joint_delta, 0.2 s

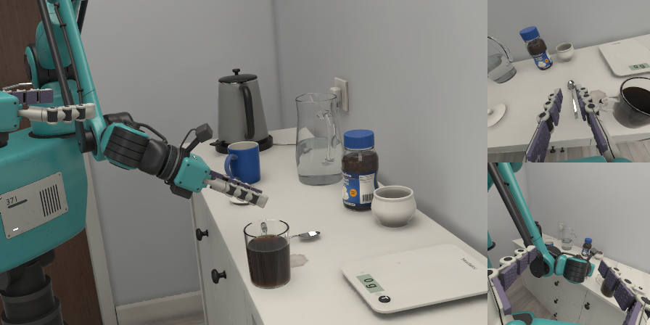R joints 30 29 151 82 109 94, 457 -146 1135, 18 97 -13, 97 -20 -12, 116. L joints -29 57 155 -58 79 83, 644 85 911, 57 64 -51, 74 -67 0, 28. Torso joints 201. Camera 1246 -821 1307, -54 79 -29, 84 54 -9

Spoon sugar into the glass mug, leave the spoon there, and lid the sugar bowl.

R501503502500501500500 L500502501501501499500 T488
